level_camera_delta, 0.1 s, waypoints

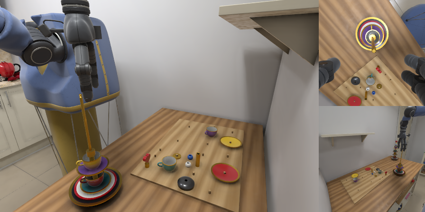R -195 111 461, 0 100 1, -32 -1 95, 107, tips 0 -65 177, 15 64 178, -15 64 178. Base. Camera 475, 0 35 94, 100 1 0

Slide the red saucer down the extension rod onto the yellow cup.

R561542521501500499501t500499500i500501500m500501500 B500500499
